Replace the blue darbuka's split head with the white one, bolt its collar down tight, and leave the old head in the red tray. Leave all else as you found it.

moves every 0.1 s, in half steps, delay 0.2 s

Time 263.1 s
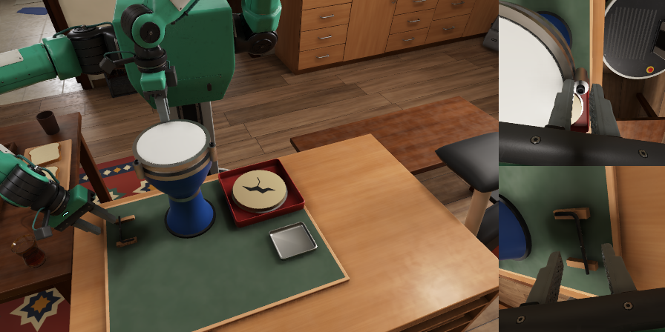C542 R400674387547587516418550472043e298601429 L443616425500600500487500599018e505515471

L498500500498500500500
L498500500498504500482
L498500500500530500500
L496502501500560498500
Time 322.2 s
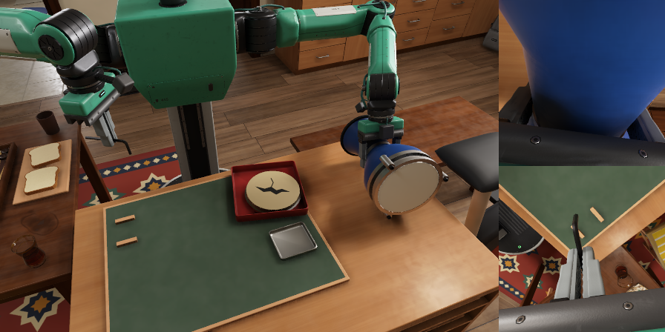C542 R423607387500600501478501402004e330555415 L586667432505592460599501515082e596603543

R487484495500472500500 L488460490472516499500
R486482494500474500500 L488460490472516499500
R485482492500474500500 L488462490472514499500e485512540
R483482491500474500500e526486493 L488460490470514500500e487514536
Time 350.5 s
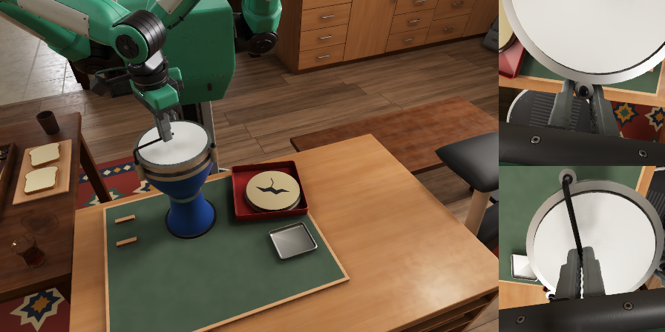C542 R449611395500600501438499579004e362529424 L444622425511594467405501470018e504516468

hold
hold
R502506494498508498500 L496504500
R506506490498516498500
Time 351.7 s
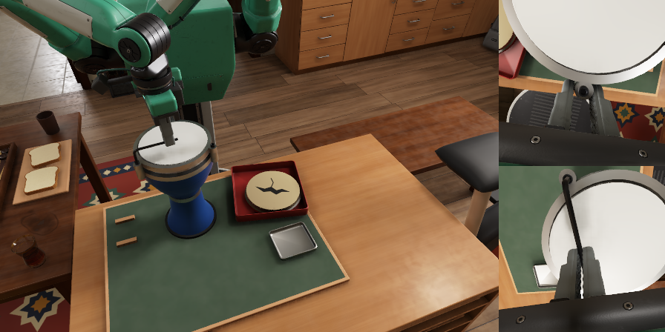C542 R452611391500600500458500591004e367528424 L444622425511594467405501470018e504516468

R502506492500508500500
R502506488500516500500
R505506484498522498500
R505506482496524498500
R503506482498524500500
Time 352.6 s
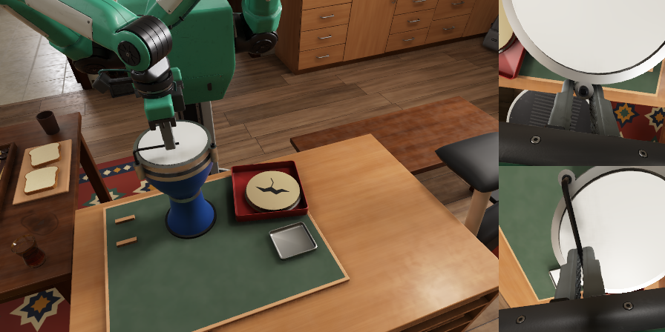C542 R453611388500600501477499597004e370527425 L444622424511594467405501470018e504516468

R498508500498498498500
R496508504498494498513
R498508504498494500500
hold
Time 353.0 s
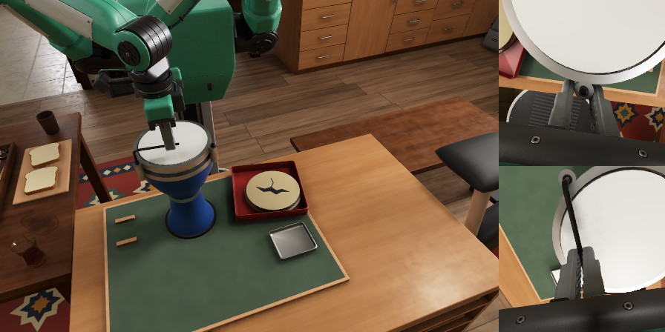C542 R453611388500600500476500597007e370527425 L444622425511594467405500470018e504516468

hold
R494500502
R492500502
R486500500
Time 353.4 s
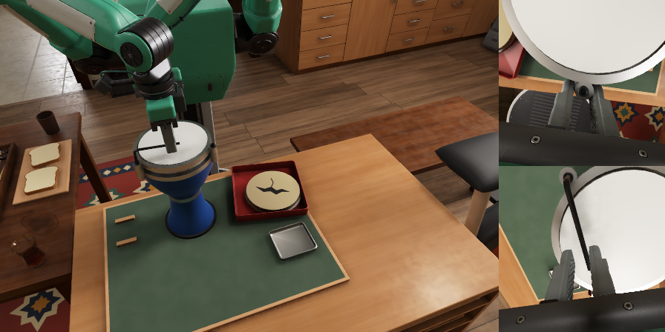C542 R453611388500600500474500597017e370527425 L444622425510594467405500470018e504516468

R474502495
R464502491
R458502491
R460500491
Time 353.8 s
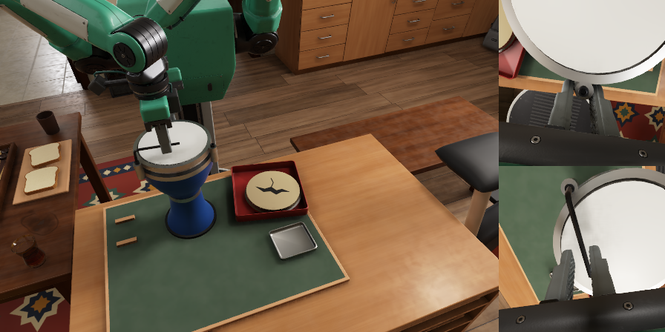C542 R451611388500600500474500597017e367527425 L444622425510594467405500470018e504516468

R474500495
R488502500
R496502502
hold
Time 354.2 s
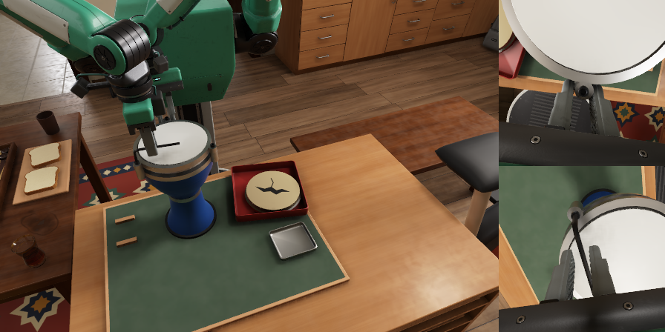C542 R444611386500600500474500597017e361527426 L444622425511594467405500470018e504516468

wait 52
R498500500500500498483
R498498498
R496498500500500500500
hold
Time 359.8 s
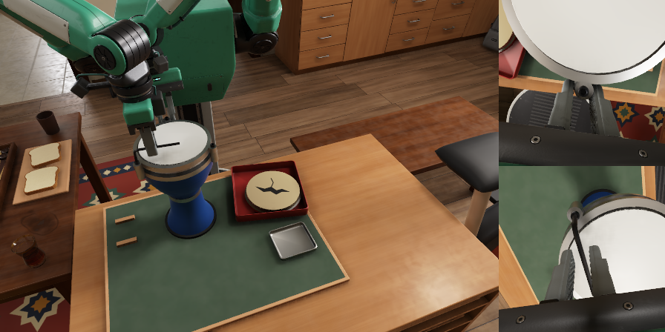C542 R444611386500600500474500597017e361527426 L444622425511594467405500470018e504516468

hold
hold
hold
R498500500
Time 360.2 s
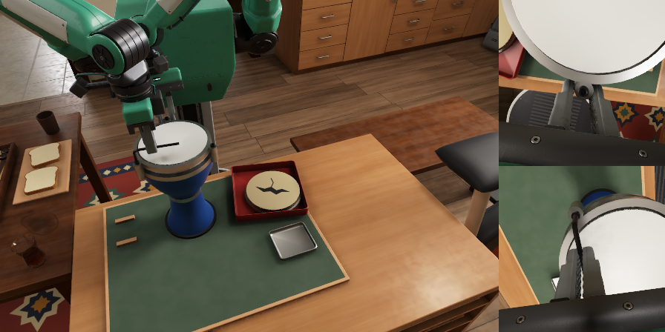C542 R444611386500600500474500596004e361528425 L444622425511594467405500470018e504516468

R498498502500500500500
R498492502500498500500e520502493
R498484502e514506490
R496480502498496500500e514506490
R496488502498476500500
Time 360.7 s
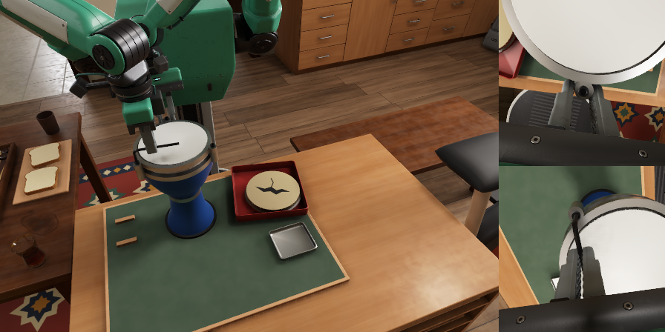C542 R444611386500600500473500596004e361528425 L444622425510594467405500470018e504516468

R496496502500450500500
R496500502500426500500
R496502502500410500500
R496502502500404500500
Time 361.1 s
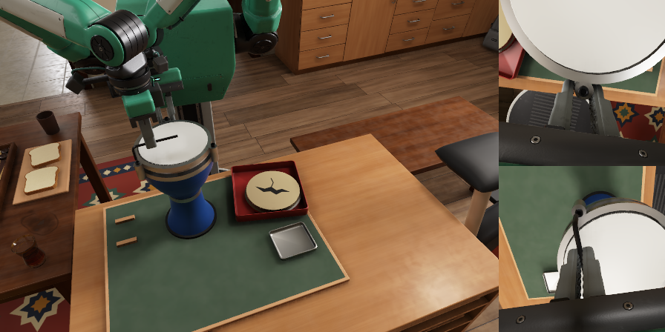C542 R444608386500600500456500590004e358531423 L444622424510594467405500470018e504516468

R498502500500402498500e513530468
R498500500500400498500
R496500502500400500500
R496502502498402500500
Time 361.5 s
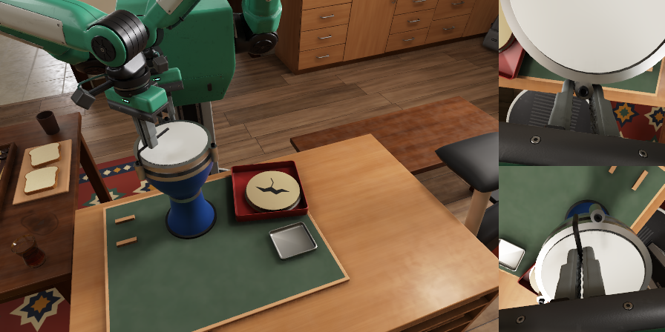C542 R444608386500600500409500542004e354538417 L444622424510594467405500470018e504516468

R496502502498402500500e519524477
R496502502500402500500
R496500502500402500500
R498500502500400498500e523524479
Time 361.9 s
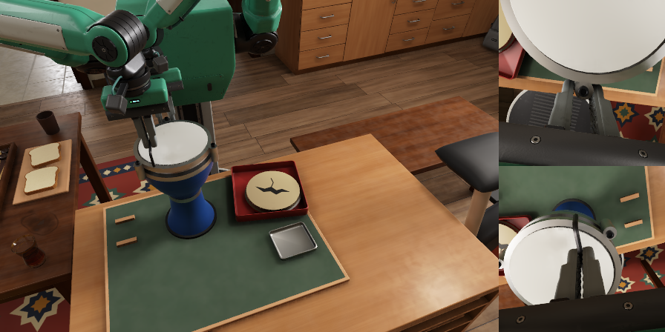C542 R444608386500600500404500471004e351546412 L444622424510594467405500470018e504516468

R496500502500404498500
R492500500500426500500
R488496498500448500500
R474494495500458500500
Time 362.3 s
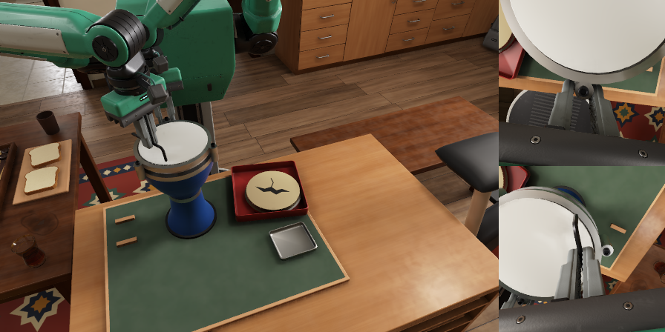C542 R444608386500600500447500415004e350552408 L444622424510594467405500470018e504516468

R458492491498460500500e494502500
R440494486500460500500e480496509
R432496484500462500500e474500511
R434502484500462500500e474510505
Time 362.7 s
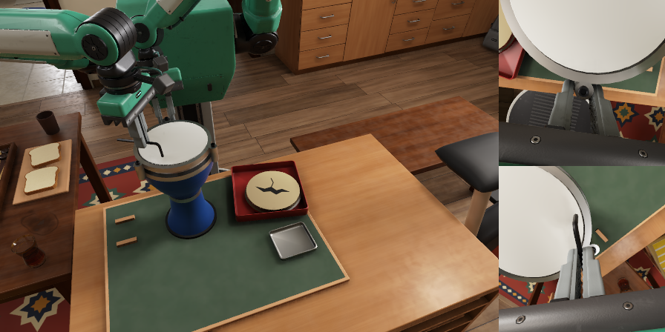C542 R439606384500600500480500402004e346555408 L444622424510594467404500470018e504516468

R444506486500460500500e484514499
R462506491500460500500
R480506497500464500500
R492504500500478500500
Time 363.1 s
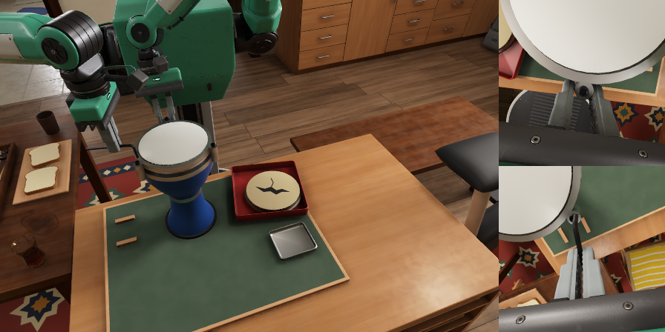C542 R426606381500600501509501400004e335558411 L444622424510594467404500470018e504516468

hold
hold
hold
hold
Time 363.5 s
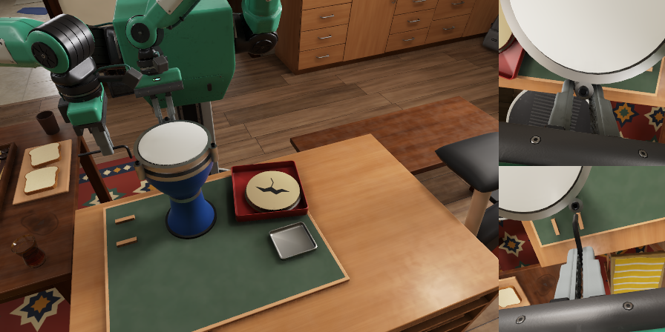C542 R424607380500600501526501403004e333560410 L444622424510594467404500470018e504516468

hold
R498502504
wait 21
R500504500498494500500
R502508500498490500500
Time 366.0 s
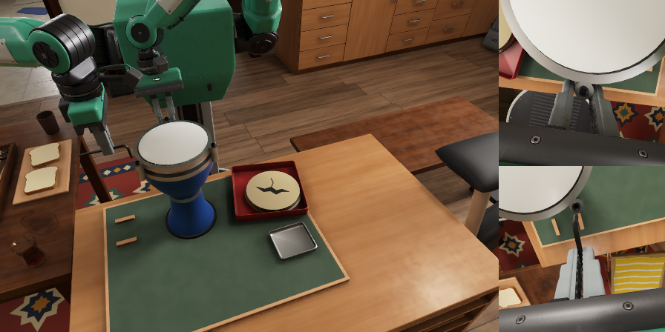C542 R424607380500600501525501403004e333560411 L444622424510594467404500470018e504516468

R504512498500488500500
R506516498500486500500
R504514498498488498500
R502512500
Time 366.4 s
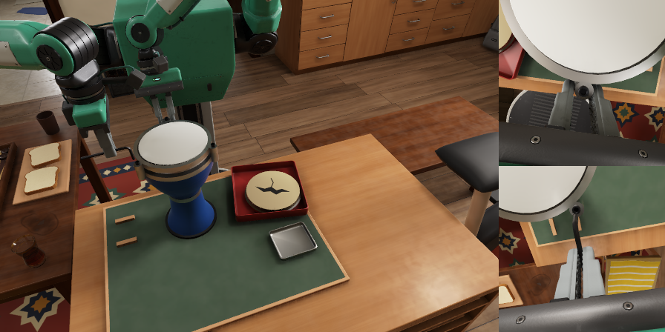C542 R425608380500600500532500405004e334561410 L444622424510594467404500470018e504516468

R498508502500500500500
R498508504500504500500
R496508504500506500500
R494508502500506500500
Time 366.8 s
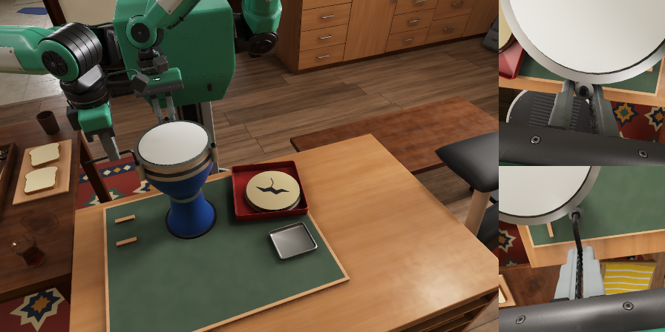C542 R426610380500600500536500407004e335562409 L444622424510594467404500470018e504516468

R496506502500506500500
R496506502500506502500
R496506506500514502500
R494504510500522500500
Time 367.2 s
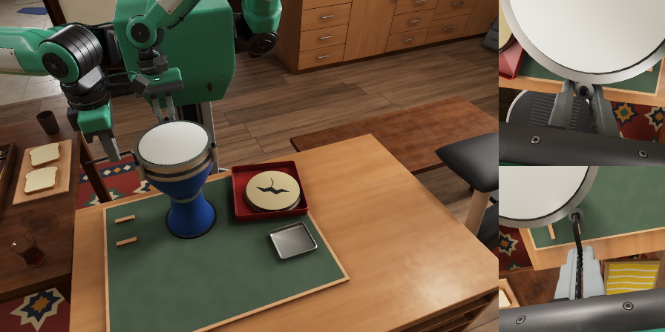C542 R426611380501600500532499405004e334563409 L444622424510594467404500470018e504516468

R494504512500526500500
R496506512502526500500e522482497
R496506510502518500500
hold
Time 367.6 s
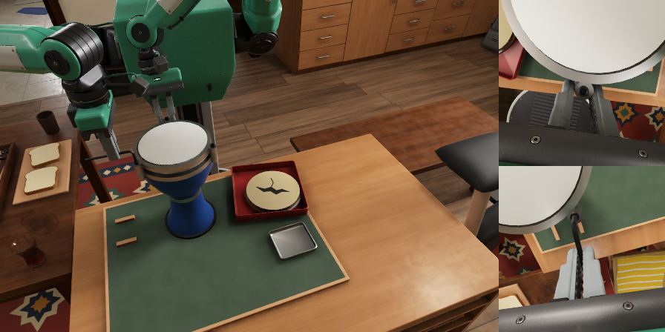C542 R426611381500600499518499402004e334562410 L444622424510594467404500471018e504516468

hold
R498506506502504498500
hold
R498506504
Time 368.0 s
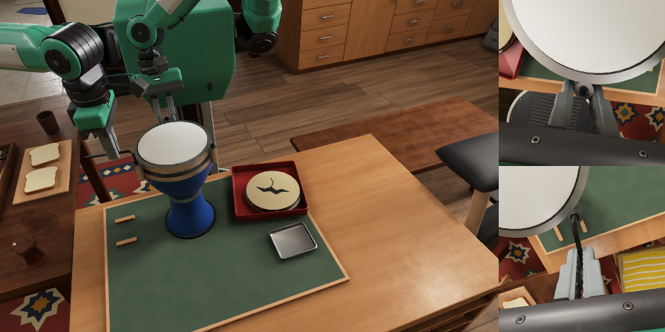C542 R425611382499600499514499401004e334560410 L444622424510594467404500471018e504516468

R498506502502498500500
R498508500502494500513
R498508500
R498504500500500498500
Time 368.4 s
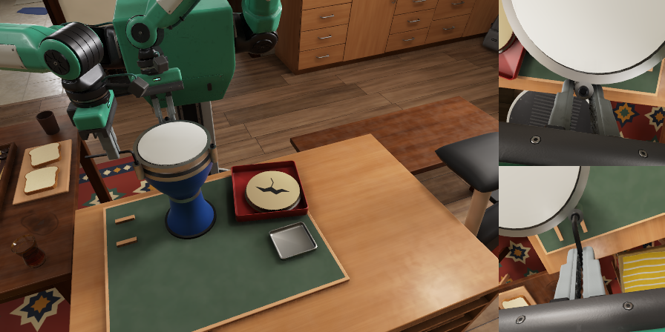C542 R425611382499600499515499401004e334561410 L444622424510594467404500471018e504516468

hold
hold
R494500500
R486500500
R472500497
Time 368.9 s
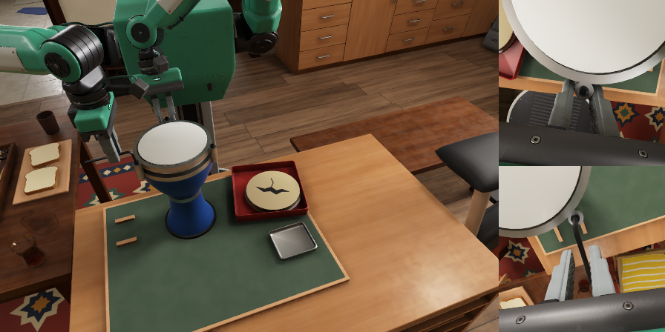C542 R426612382500600500516500401017e334561410 L444622424510594467404500471018e504516468

R462500495
R456500493
R460500495
R474502497
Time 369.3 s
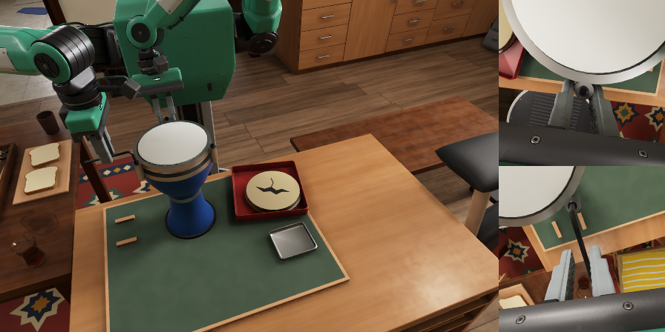C542 R422611381500600500516500401017e330562411 L444622424510594467404500471018e504516468

hold
hold
R498500502500500500483
hold
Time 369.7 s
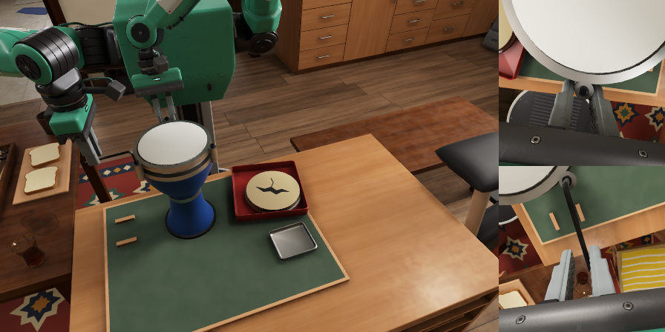C542 R416611380500600500516500401017e326564413 L444622424510594467404500471018e504516468

hold
R498504502500500500500
hold
hold
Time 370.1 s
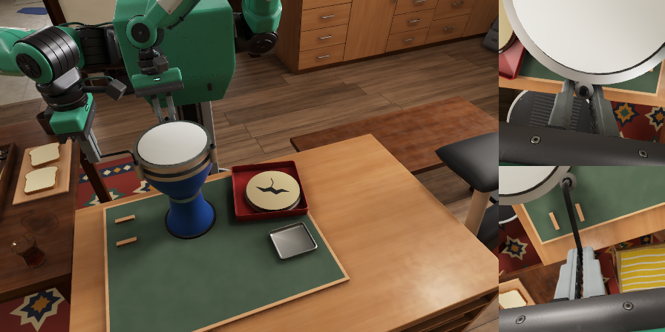C542 R416611380500600500517500401004e326564413 L444622424511594467404500471018e504516468

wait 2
R496504502500504500500
R496504506500512500500
R496504514500520500500e520480499
R495504518500526500500
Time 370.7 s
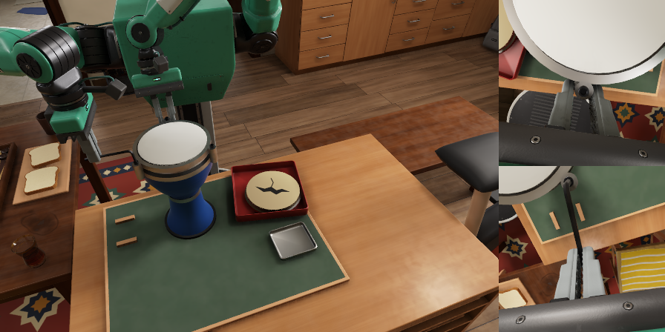C542 R416611380500600500517500401004e326564413 L444622424511594467404500471018e504516468

R497504522500530500500
R497504520502528498500
R497504516502522498500
R498504512
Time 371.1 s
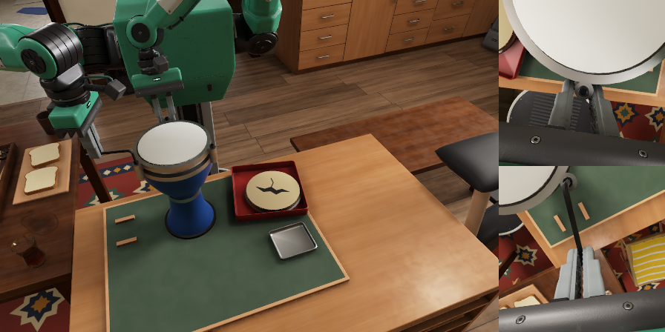C542 R416611383499600499502499400004e326562415 L444622424511594467404500471018e504516468

hold
hold
hold
R498504508502510500500
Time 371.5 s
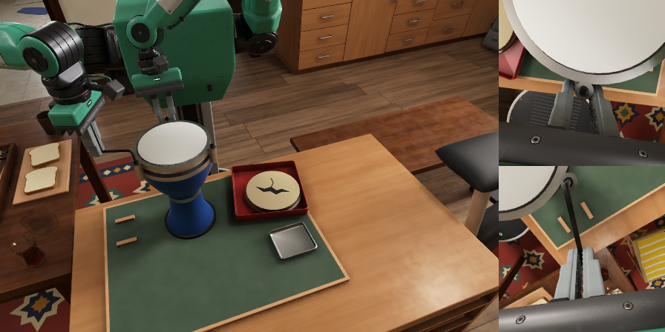C542 R416611384500600499494499400004e325561415 L444622424511594467404500471018e504516468

R500504514502518500500
R499504518502524498500
R501506520502524498500
R501506518500522498500
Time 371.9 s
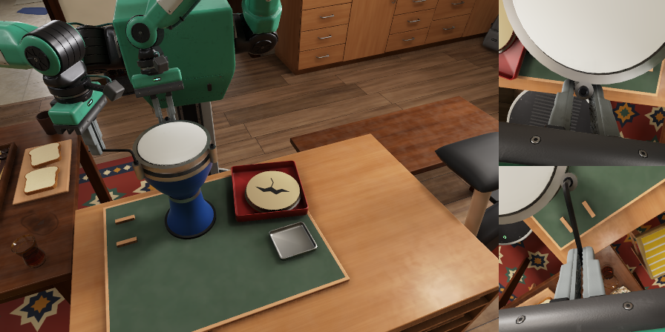C542 R416611386499600499486499401004e325561415 L444622424511594467404500471018e504516468

R501504516500520498500
hold
hold
hold
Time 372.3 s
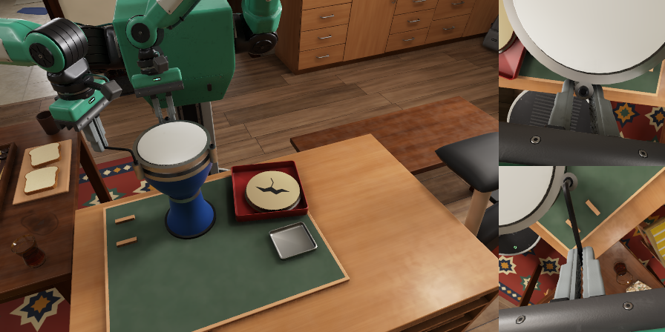C542 R417611388499600499473498404004e325560416 L444622425511594467404501471018e504516468

R500504506502504500500
R502504508502510500500
R502504512502516498500
R503506516502522498500
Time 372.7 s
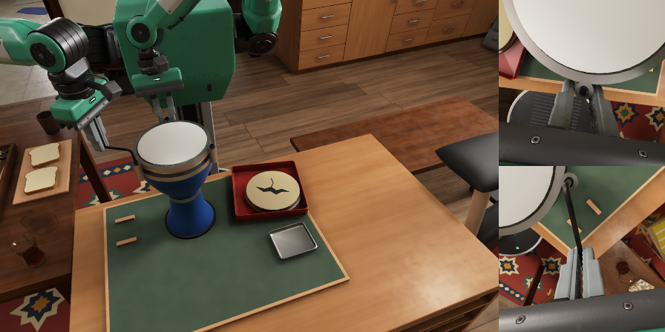C542 R417611389499600499471499404004e325560416 L444622424511594467404501471018e504516468

R505506520502524498500e528476495
R505506518500522498500
R505506516500518498500
R504506510502512498500
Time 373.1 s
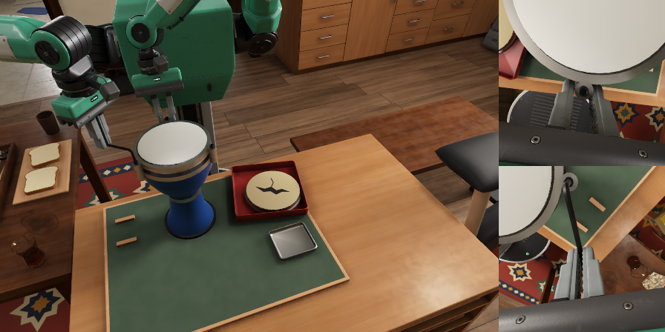C542 R418611391499600499459499409004e325558417 L444622425511594467404501470018e504516468

hold
R500504504
hold
hold
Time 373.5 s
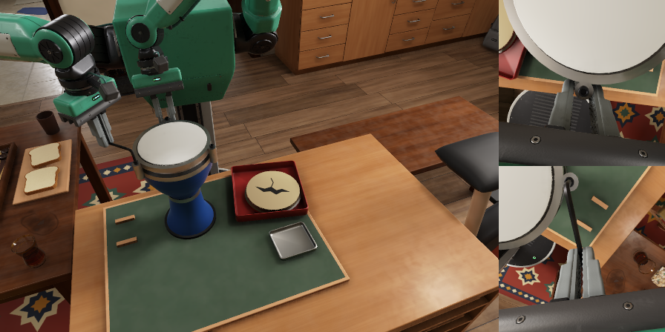C542 R418611392499600499453499412004e326557417 L444622424511594467404501470018e504516468

R502504508500508498500
R506504512500516498500
R507504516502522500500
R509504518502524498500
R509506516502522498500
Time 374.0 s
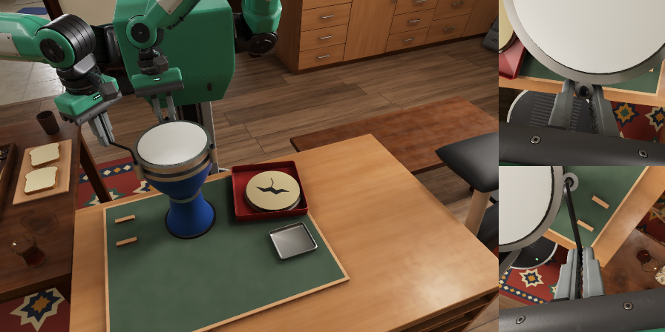C542 R419611393499600499448499414004e326556417 L444622424511594467404501470018e504516468

R508506514502518498500
hold
hold
hold
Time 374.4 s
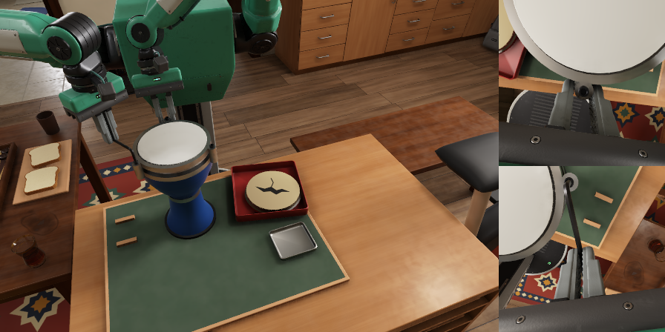C542 R420611395499600499437499423004e327555418 L444622425511594467405501470017e504516468

hold
R504504508500508498500
R508504512500516498500
R512504514502520498500
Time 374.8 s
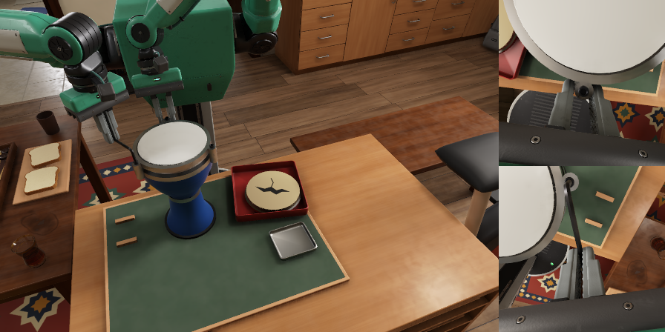C542 R420611395499600499435499424004e327555418 L444622425511594467405501470017e504516468

R511504516502522498500
R512504514502522498500
R510504512502518498500
hold
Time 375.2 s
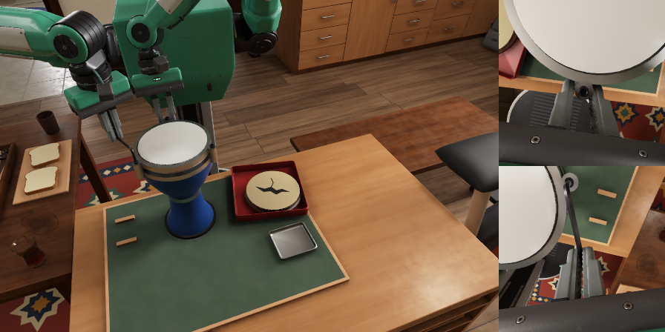C542 R422611397499600499426499432004e329553418 L444622425511594467405501470017e504516468

R504504508500504498500
hold
R502504506
hold
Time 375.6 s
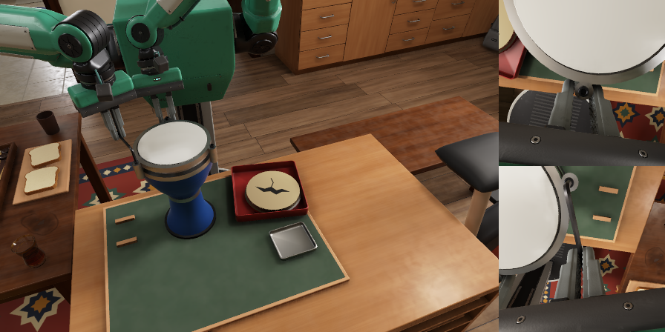C542 R423611398499600499421499438004e330552418 L444622425511594467405501470017e504516468

R502504506502502498500
R506504508502510498500
R510504510500516498500e536478493
R516504513500522498500e540472495
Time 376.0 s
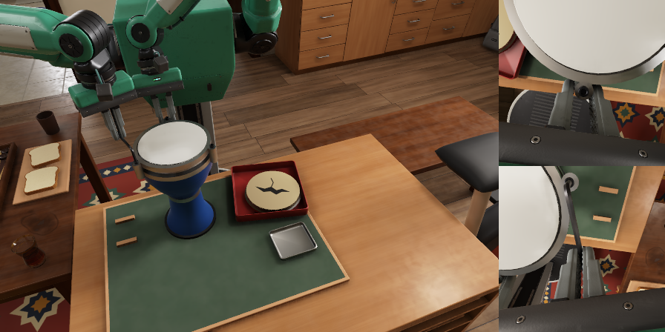C542 R423611398499600499421499439004e330552418 L444622425511594467405501470017e504516468

R516504515500524498500
R514504512502520498500
R512504510502516496500
hold
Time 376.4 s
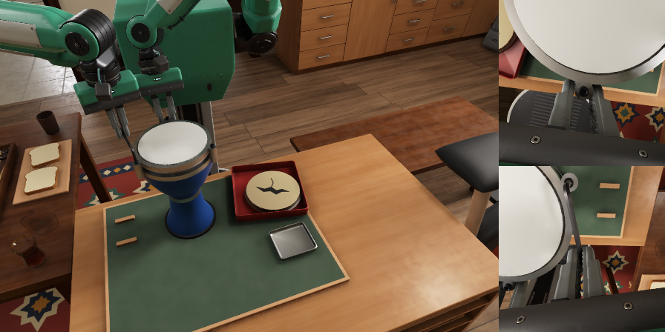C542 R425611399498600499413498450004e332549418 L444622425511594467405501470017e504516468

hold
hold
R504504506500502498500
R504504506500504498500
